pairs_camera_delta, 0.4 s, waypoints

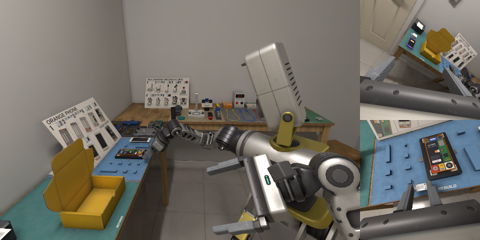R -168 174 999, -68 67 30, 9 -34 94, 29. L 74 157 408, -88 34 35, 0 -71 70, 110. Camera 1322, -2 -94 -34

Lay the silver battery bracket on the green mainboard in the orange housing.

R: position x=-60 y=-30 z=+49 grip=-3 | L: position x=+0 y=+0 z=+0
